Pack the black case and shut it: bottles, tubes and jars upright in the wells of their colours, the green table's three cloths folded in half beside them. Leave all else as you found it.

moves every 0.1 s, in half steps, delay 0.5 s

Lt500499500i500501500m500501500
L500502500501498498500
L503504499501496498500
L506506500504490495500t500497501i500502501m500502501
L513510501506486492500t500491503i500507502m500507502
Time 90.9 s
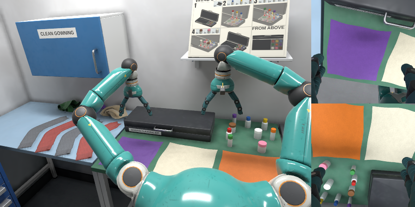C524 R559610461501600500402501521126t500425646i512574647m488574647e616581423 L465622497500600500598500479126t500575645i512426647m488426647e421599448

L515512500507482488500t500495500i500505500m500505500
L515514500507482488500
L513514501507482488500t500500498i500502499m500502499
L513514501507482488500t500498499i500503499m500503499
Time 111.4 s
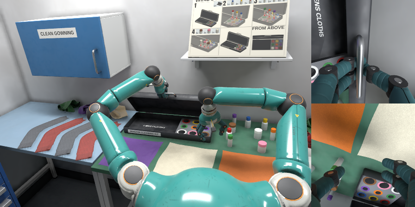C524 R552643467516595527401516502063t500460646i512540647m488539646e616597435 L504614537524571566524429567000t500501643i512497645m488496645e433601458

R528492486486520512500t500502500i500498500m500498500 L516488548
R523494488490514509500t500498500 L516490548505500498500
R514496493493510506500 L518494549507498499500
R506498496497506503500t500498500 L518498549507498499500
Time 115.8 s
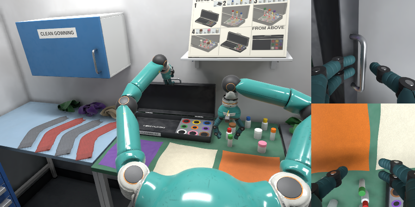C524 R566639458500600500406500534052t500465645i512534647m488534646e632600427 L514605565525564572522424561020t500518645i512480647m488480647e461600468

Lt500495500i500506500m500506500
Lt500498499i500502499m500502499
Lt500495497i500504498m500504498
Lt500492496i500506497m500506497
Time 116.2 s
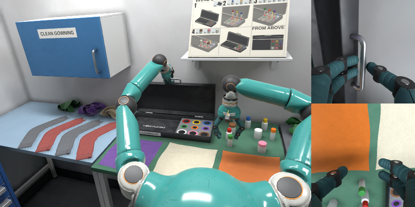C524 R566639458500600500406500534052t500465645i512534647m488534646e632600427 L514605565525564572522423560011t500513645i512485647m488485647e460600468

Lt500491496i500507497
Lt500491496m500507497
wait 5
L501498498
hold
hold
L500498500
L501498503
L505498509
L506500516
L506500516
L506500516
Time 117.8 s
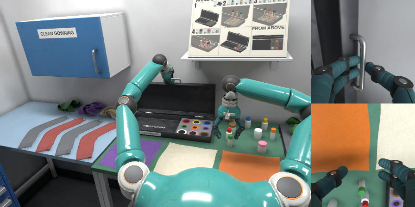C524 R566639459500600500406500534052t500465645i512534647m488534646e632600427 L514605565525564572522423560005t500510645i512488647m488488647e460600468

L506500516
L506500516
L505500513
L504500510
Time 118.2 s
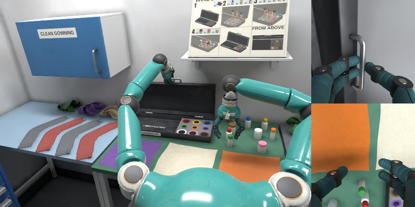C524 R566639458500600500406500534052t500465645i512534647m488534646e632600427 L515605567526564572522423561005t500510645i512488647m488488647e463600468

L503498508
hold
hold
hold
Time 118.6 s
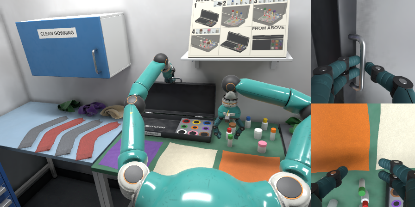C524 R566639459500600500406500534052t500465645i512534647m488534646e632600427 L516605570526565572522424561005t500510645i512488647m488488647e470601469

hold
hold
L500496500
hold
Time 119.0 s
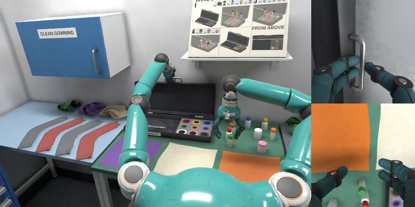C524 R566639459500600500406500534052t500465645i512534647m488534646e632600427 L517606572526565572522424561005t500510645i512488647m488488647e474601469

hold
Lt500495498i500506498m500506498
Lt500498499i500502499m500502499
Lt500501500i500499500m500499500
Lt500502500i500498500m500498500
Lt500504500i500498500m500498500
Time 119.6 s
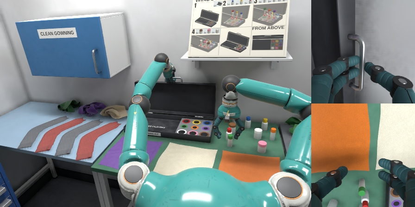C524 R566639459500600500406500534052t500465645i512534647m488534646e632600427 L517605572526564572522424561006t500510645i512487647m488487647e474601469

L500500500t500505500i500497499m500497499
Lt500508500i500495499m500495499
Li500496500
Li500499500m500499500
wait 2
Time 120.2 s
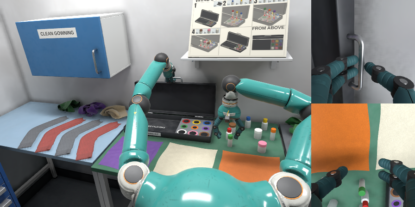C524 R566639458500600500406500534052t500465645i512534647m488534646e632600427 L517605572526564572522423560011t500512645i512484647m488484647e474601469

hold
hold
hold
L500502500
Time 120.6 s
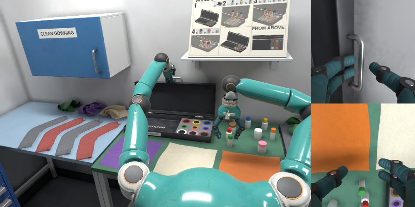C524 R566639458500600500406500534052t500465645i512534647m488534646e632600427 L517605572526564572522423560022t500520645i512480647m488480646e474601469

L500504500
L499502502
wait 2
L498496490t500501500
L493492475t500503500i500498500m500498500
L483486454497500501500
L477486436495500502500t500503500i500497500m500496500
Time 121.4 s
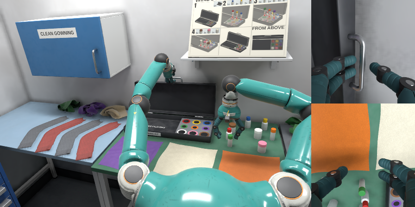C524 R566639458500600500406500534052t500465645i512534647m488534646e632600427 L517605572526564572522423561022t500520645i512481647m488481646e474601469

L475496426490502502500e423482481
L475512426484502506500t500504500i500496500m500496500
L477520427482502507500i500497500
L478522430479502508500t500504500i500496500m500497500
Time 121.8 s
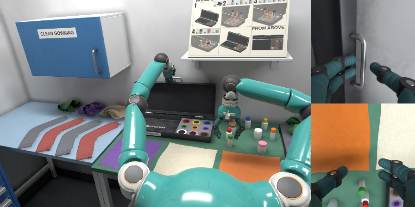C524 R566639458500600500406500534052t500465645i512534647m488534646e632600427 L516605570526564572522423560023t500521645i512480647m488481646e469600469

L478522430479502508500
L478522430479502508500t500503500i500496500m500496500
L477522432479502508500m500497500
L477524432479502508500t500504500i500496500m500496500
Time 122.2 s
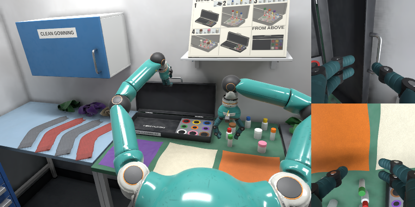C524 R566639458500600500406500534052t500465645i512534647m488534646e632600427 L510604553523571567525429566031t500525645i512476647m488476646e450597464

L477526432479502508500
L477526432479502508500t500504500i500497500m500497500e474496485
L479526432477502508500t500502500
L479528432476502510500t500503500i500497500m500497500
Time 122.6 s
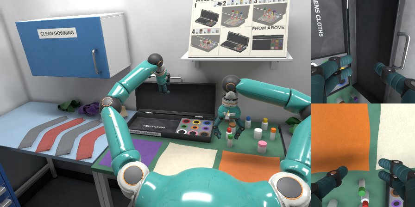C524 R566639458500600500406500534052t500465645i512534647m488534646e632600427 L505610537519581555530442576038t500528645i512473647m488473646e442597461

L478530434476502510500
L478530434476502510500t500503500i500497500m500496500
L478530434475504509500m500497500
L478530434475504509500t500503500i500497500m500496500
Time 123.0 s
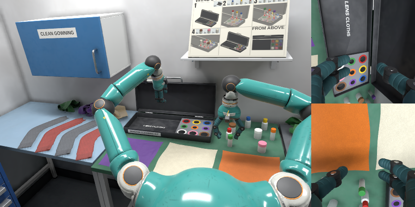C524 R566639458500600500406500534052t500465645i512534647m488534646e632600427 L500615521515590542534456583046t500532645i512469647m488469647e436597457

L479532432476502510500i500497500
L480530435476502510500t500503500i500497500e483502489
L482524445479502508500
L486518457484502506500i500498500m500499500
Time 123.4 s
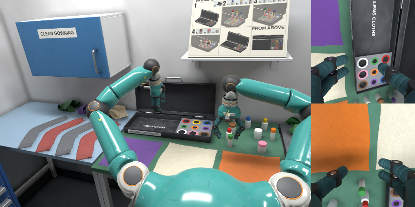C524 R566639458500600500406500534052t500465645i512534647m488534646e632600427 L495621508510596527537471588050t500535645i512467647m488467646e432598456

L490514472488502503500m500499500
L494508484492500503500
L499504493
hold
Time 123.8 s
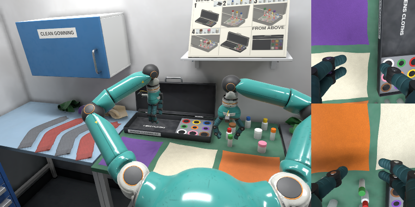C524 R566639458500600500406500534052t500465645i512534647m488534646e632601427 L490629491503600508541492591057t500538645i512463647m488463646e427599453

hold
hold
B501502500
B504506502
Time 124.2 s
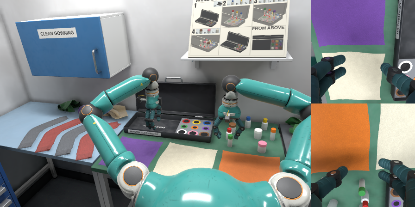C524 R566639458500600500406500534052t500465645i512534647m488534646e632601427 L488631485500600500542500591059t500539645i512462647m488463646e426600453

B507512504
B511519506
B514524508
B516528509
B518532510
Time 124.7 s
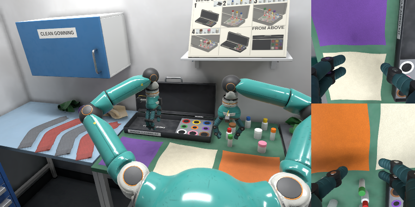C524 R566639459500600500406500533052t500465645i512534647m488534646e631601428 L488631485499600500542500591059t500539645i512462647m488463646e425600454

B520534511
B520534511
B519533511
B518531510
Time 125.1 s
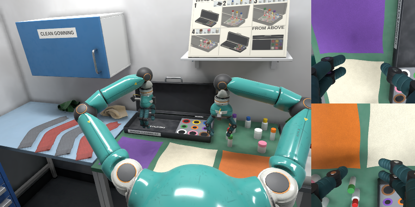C524 R558639465500600500405500532052t500465645i512534647m488534646e624601435 L479631491499600500540500592059t500539645i512462647m488463646e418600457

B516528509
B514523507
B511518506
B507512504
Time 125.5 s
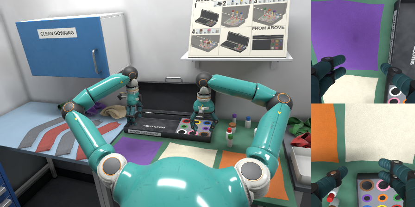C524 R541639478500600500404500529052t500465645i512534647m488534646e609601450 L462632501500600500537500593059t500539645i512462647m488463646e402600465

B503506502
hold
hold
hold
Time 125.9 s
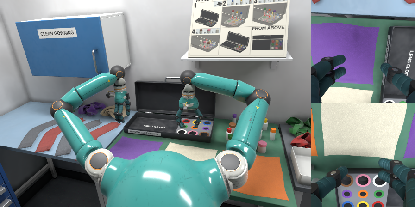C524 R527639488500600500403500526052t500465645i512534647m488534646e595601462 L447632509500600500534500594059t500539645i512462647m488463646e388600471

hold
R512502503
R528502505t500501500i500499500m500499500
R552504511500502500500
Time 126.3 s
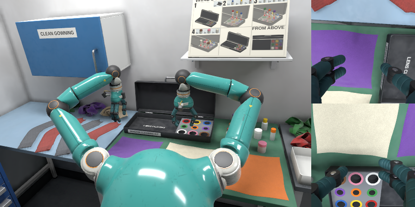C524 R523639491500600500403500525052t500465645i512534647m488534646e591601465 L443631511500600500534500594059t500539645i512462647m488463646e384600473

R573506518500504500500
R583506520500504500500
R584506518500504500500i500499500
R584506518m500499500e543512460
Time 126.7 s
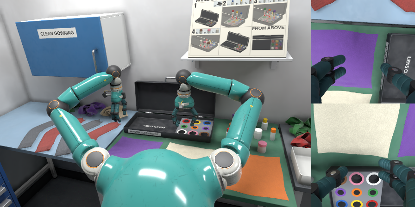C524 R524639491500600500403500525052t500465645i512534647m488534646e592601464 L443632510500600500534500594059t500539645i512462647m488463646e385600473

R584508518501502498500
R584508518501504498500t500504499i500497499m500497499
R583506520500504500500t500501500i500499500m500500501
R581506519500504500500t500503500i500497500m500498500
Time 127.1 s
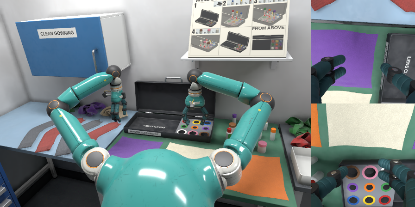C524 R541640495499600500404500528050t500466645i512533647m488533646e604606457 L443631510500600500534500594059t500539645i512462647m488463646e384600473

R581506519t500500501i500499500m500500501
R582506522501502498500i500499500m500499500
R580506525501504498500e513504479
R579506529
